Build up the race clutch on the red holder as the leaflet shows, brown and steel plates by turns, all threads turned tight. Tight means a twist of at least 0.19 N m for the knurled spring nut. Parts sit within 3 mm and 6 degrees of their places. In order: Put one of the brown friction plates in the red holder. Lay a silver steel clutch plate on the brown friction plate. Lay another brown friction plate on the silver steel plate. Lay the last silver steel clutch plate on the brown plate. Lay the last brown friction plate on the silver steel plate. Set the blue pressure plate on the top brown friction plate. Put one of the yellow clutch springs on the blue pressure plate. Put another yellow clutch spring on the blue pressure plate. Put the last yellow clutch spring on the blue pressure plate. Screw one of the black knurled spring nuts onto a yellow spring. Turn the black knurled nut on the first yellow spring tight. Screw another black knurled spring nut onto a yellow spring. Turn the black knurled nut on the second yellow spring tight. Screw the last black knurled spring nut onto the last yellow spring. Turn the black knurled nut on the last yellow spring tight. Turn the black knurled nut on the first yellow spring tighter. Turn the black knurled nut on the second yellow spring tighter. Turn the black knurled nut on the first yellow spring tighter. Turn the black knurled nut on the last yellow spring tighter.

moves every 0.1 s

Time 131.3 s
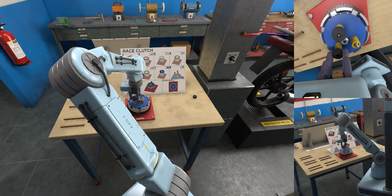C541 R478626391500600500598501482024e454543321 E460542

R501501497500517500500
R502501499
R502501499499500499500
hold
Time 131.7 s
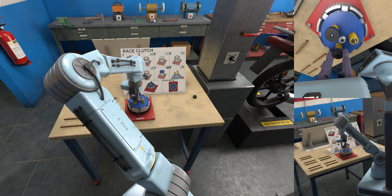C541 R478626391500600501594501467024e451545320 E460542

R502501499499500500510
R503501499
R503500499500499499500
R502500502500481499500
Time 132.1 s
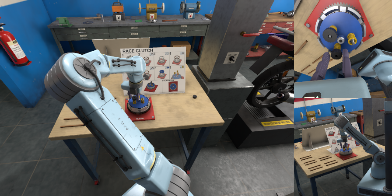C541 R479626391500600500594500467034e451544321 E460542

R501500505500458500500
R501500507499445500500
R498500508500440500500
R496500508500440500500
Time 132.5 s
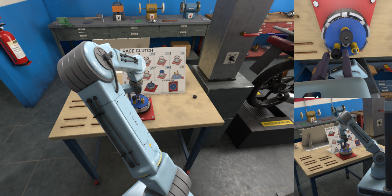C541 R479626393500600500592500540034e462538323 E460542

R496499507500440500500
R494499505500440500500
R493500503500441500500
R492500502500442499500
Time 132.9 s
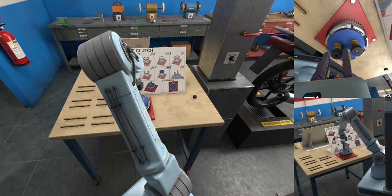C541 R476626396500600500525500597034e473533326 E460542

R492500501500441499500
R492500499500441500500
R493500497500441500500
R493500495500441500500
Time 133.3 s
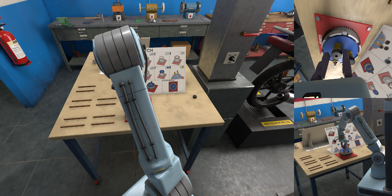C541 R473626395500600500440500580034e481531327 E460542

R495500494500442499500
R497500493500442499500
R498500492500443500500
R500500492500444500500
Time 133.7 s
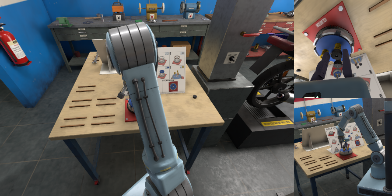C541 R472626392500600500400500506034e487529327 E460542

R501499493500443499500
R502500493500444499500
R504501494500446500500
R506500495500446500500
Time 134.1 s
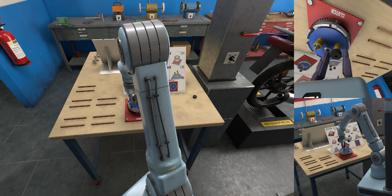C541 R473626389500600500429500429034e494527326 E460542

R506499496500446500500
R506500497500447500500
R507500499500448500500
R507500500501448499500
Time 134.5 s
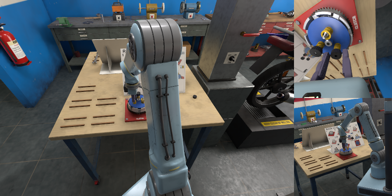C541 R476626388500600500504500400034e500526327 E460542

R507500501501449500500
R507500503500449500500
R506500504500449499500
R504500505500449500500
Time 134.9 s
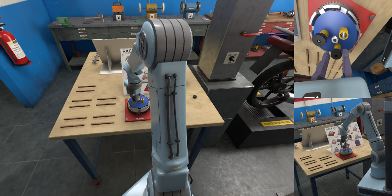C541 R478626389500600500573500431034e505526328 E460542

R503500505500455500500
R501500504500475500500
R497500501500499500481
R497500498500527500500
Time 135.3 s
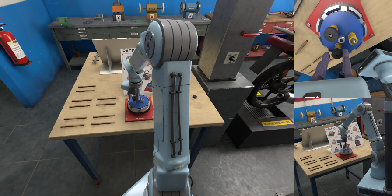C541 R479626391500600500593500464034e507527330 E460542

R496500496500546500500
R496500496500553501500
R495500496500552501500
R495500497500552500500
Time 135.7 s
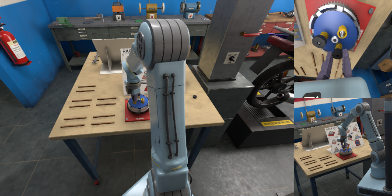C541 R477626389500600500545500411024e502527328 E460542

R494500498500553500500
R494500499500555501500
R494500501500554501500
R495500502500555501500
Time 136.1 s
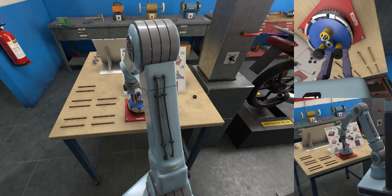C541 R474626389500600500466500406024e497527327 E460542

R495500503499554500500
R496500504499554500500
R497500504500555501500
R498500505500555501500
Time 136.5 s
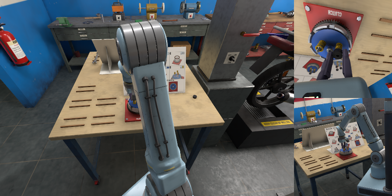C541 R473626391500600500408500461024e491528327 E460542

R499500505500556501500
R500500506500557501500
R502500505500558501500
R503500505500560501500
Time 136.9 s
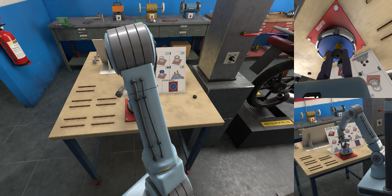C541 R473626393500600500410500544024e485529326 E460542

R504500504500559501500
R505500503500559501500
R506500502500559501500
R506500501500560501500e480506497
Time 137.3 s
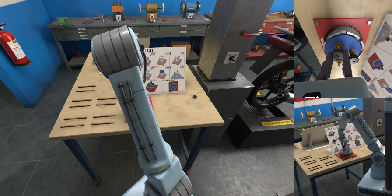C541 R475626395500600500478500598024e478531326 E460542

R506500499500560501500
R506500498500560500500
R506500496500559500500
R505500495500559500500
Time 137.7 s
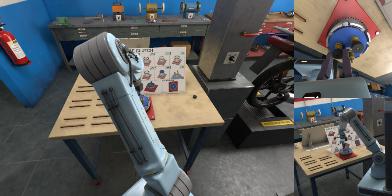C541 R477626394500600500562500578024e469535324 E460542

R504500494500560500500
R503500494500560500500
R501500493500560500500
R500500493500556500500
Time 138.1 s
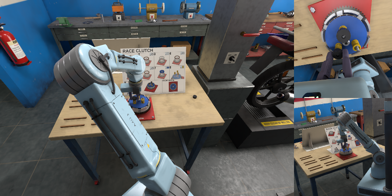C541 R478626392500600500600500499024e457541322 E460542

R500500495500537500500
hold
R501500499500502499500
hold
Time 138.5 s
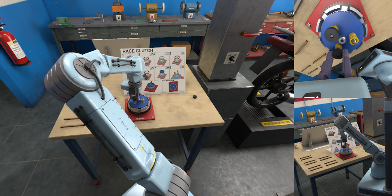C541 R478626391500600500594500466024e451545321 E460542

R501500499500499500500
hold
R501500499500499500510
R502500499
R503500499500496500500
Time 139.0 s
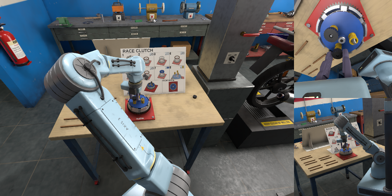C541 R478626391500600500594500466031e451544321 E460542

R503500503500477500500
R502501506499454500500
R500500508500442500500
R498499508500440500500
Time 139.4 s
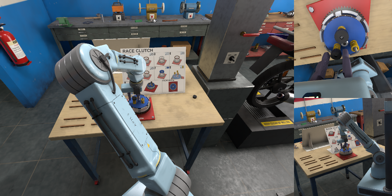C541 R479626393500600500597500523035e460539323 E460542

R496499507500441499500
R495500507500441500500
R494500505500441500500
R493500503500440500500
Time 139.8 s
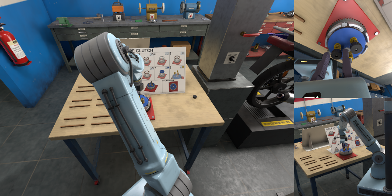C541 R477626396500600500543500590035e471534325 E460542

R492500501500440500500
R492500500500442500500
R492499498500442500500
R493500497500441499500
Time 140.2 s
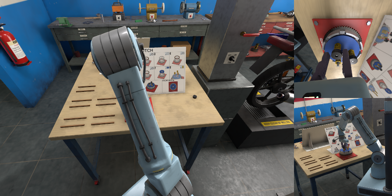C541 R474626395500600500456500590035e480531327 E460542

R494500495500441499500
R495500494500440500500
R497500493500442500500
R498500492500443499500
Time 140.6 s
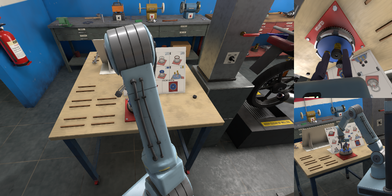C541 R472626393500600500403500523035e486529327 E460542

R500500492500443499500
R502500493500444500500
R503500493500444500500
R504500493500445500500
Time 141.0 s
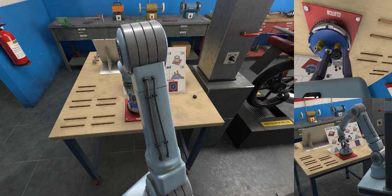C541 R472626390500600500419500442035e493527327 E460542

R505499495500445500500
R507500497500447500500
R507501498500447499500
R507500499501447500500
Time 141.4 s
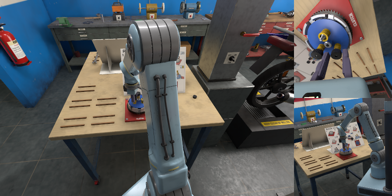C541 R475626388500600500488500401035e499527327 E460542

R507500500501449500500
R507500502500449500500
R506500503500449500500
R506500504500449500500
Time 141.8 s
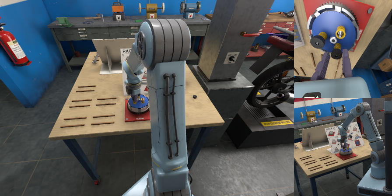C541 R478626389500600500561500421035e504526328 E460542

R505500505500448499500
R502500505500459500500
R499500503500479500500
R498500500500505500481
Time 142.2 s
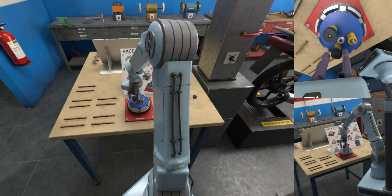C541 R479626391500600500594500467034e508527331 E460542

R496500498500531500500
R496500496500548500500
R496500496500552501500
R495500497500552501500
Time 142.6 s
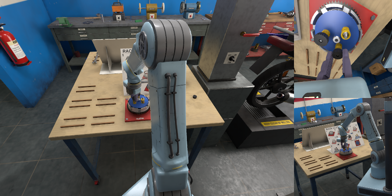C541 R477626389500600500559500419025e504527329 E460542

R495500498500553500500
R494500499500554500500
R494500500500554501500
R494500501500555501500
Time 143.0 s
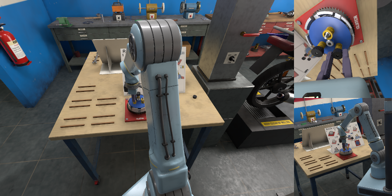C541 R475626389500600500483500402025e498527327 E460542

R495500502500554500500
R496500503500553500500
R496500504500554501500
R497500505500555501500
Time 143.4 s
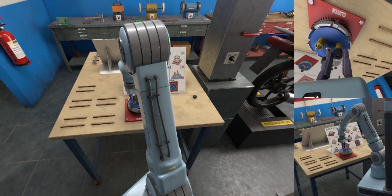C541 R473626390500600501416500446025e493527327 E460542

R498500505499556501500
R499500505499556501500
R501500505500556501500
R502500505500557501500
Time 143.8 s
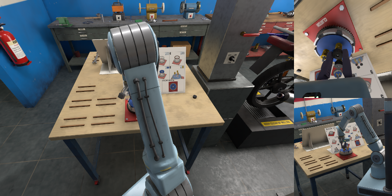C541 R473626393500600500404500527025e487529327 E460542

R503500505500560501500
R504500504499560501500
R505500503500560501500
R506500502500560500500
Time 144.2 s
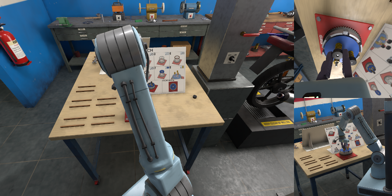C541 R474626395500600500461500592025e480531326 E460542

R506500500500559500500
R506500499500559501500e479507496
R506500498500559501500
R505500496500559500500
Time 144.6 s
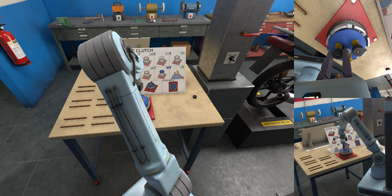C541 R477626395500600500547500588025e471534325 E460542

R504500495500560500500
R503500494500559500500
R502500494500559500500
R501500494500559500500
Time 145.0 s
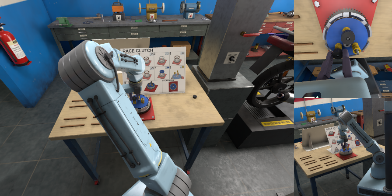C541 R478626392500600500598500518025e460539322 E460542

R500500494500554500500
R500500496500531500500
R500500499500511499500
hold
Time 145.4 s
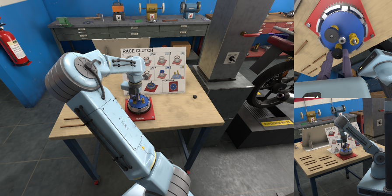C541 R478626391500600500594500467025e451544321 E460542

hold
R502500499500499500510
R503500499500495500500
R503500502500475500500
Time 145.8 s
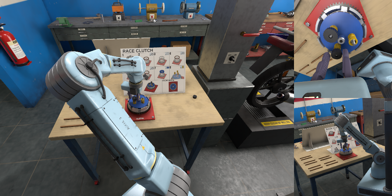C541 R479626391500600500597500474035e452544321 E460542

R501500506500453499500
R501500508500443499500
R498500508500440500500
R496500507500441500500
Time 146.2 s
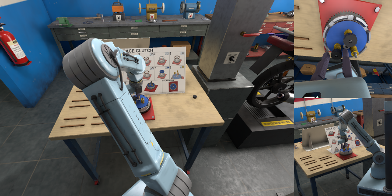C541 R479626394500600500583500556035e464537324 E460542

R495499506500441500500
R494499505500441500500
R493500504500441500500
R492500502500441499500
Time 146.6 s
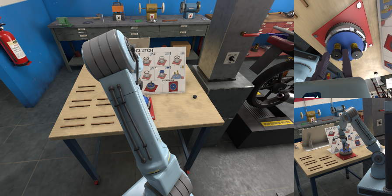C541 R476626396500600500508500600035e474533326 E460542

R492500500500442499500
R492500498500441500500
R493500496499440500500
R494500494500441499500
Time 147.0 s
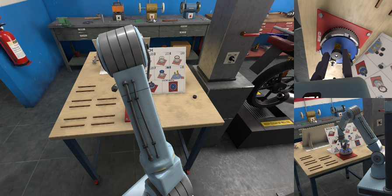C541 R473626395500600500427500568035e481531327 E460542

R495500494500440499500
R497500493500443500500
R498500492500444500500
R500500492500444500500
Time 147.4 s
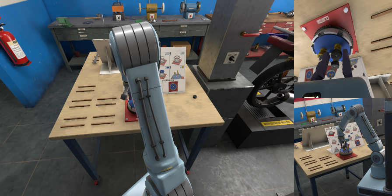C541 R471626391500600500401500488035e488529327 E460542

R502499493500443499500
R504500493500444499500
R504500494500447500500
R505500496500446500500
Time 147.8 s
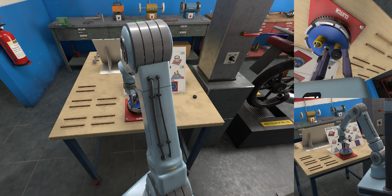C541 R473626389500600500442500419035e494527327 E460542

R507500496500446500500
R507500497500446500500
R507500499500448500500
R507500501501449500500
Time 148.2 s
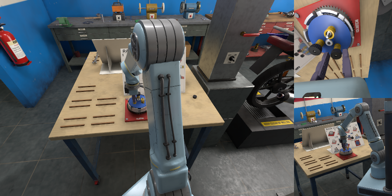C541 R476626388500600500519500402035e500526327 E460542

R507500502501449500500
R506500503500449500500
R505500504500448499500
R505500505500449499500
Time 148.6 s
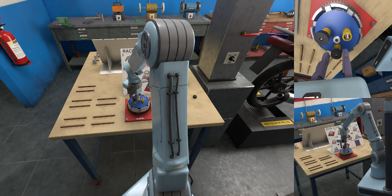C541 R479626390500600500583500444035e506527329 E460542

R503500505500461500500
R499500504500481500500
R497500500500507500480
R496500497500534501500
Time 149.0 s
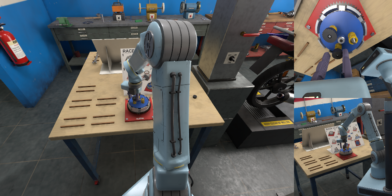C541 R478626390500600500589500455030e507527331 E460542

R496500496500550501500
R495500496500554500500
R495500497500555500500
R495500498500554501500
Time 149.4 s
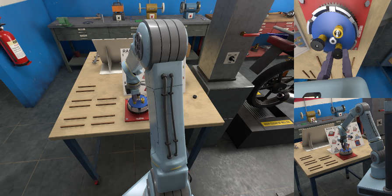C541 R476626389500600500529500404024e502527328 E460542

R494500499500553501500
R494500500500555501500
R494500501500554500500
R495500502499555500500
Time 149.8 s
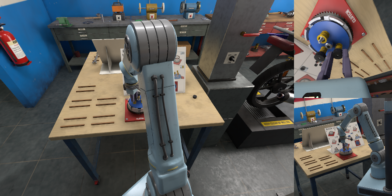C541 R474626389500600500450500413024e497527327 E460542

R495500503499555501500
R496500504500555501500
R497500505500556501500
R498500505500557501500
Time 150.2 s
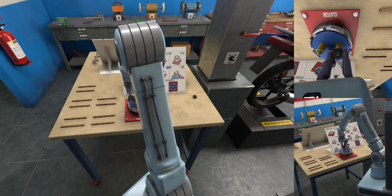C541 R473626391500600500402500479024e491528327 E460542

R499500506500557501500
R501500505499557501500
R502500505499559501500
R503500505500559501500
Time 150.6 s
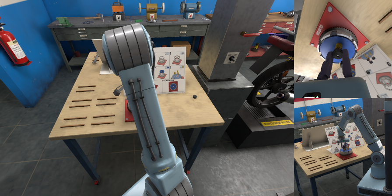C541 R473626394500600500420500561024e484530327 E460542

R504500504500559501500
R505500503500560501500
R506500502500559501500
R506500500500560500500
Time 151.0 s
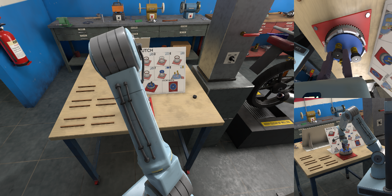C541 R475626395500600500499500600024e478532326 E460542

R506500499500559500500
R505500498500559500500
R505500496500560500500
R504500495500559500500e473511494
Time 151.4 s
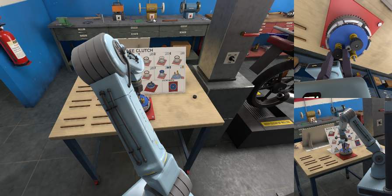C541 R478626394500600499577500563024e469535324 E460542

R503500495501558500500
R502500494501559500500
R501501494500559500500
R500500495500551500500
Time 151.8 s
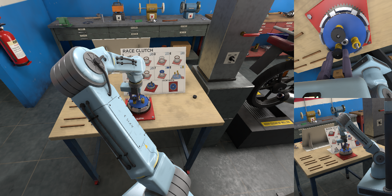C541 R478626391500600500598500481024e456541322 E460542

R500500497500527500500
R500500499500508499500
hold
hold
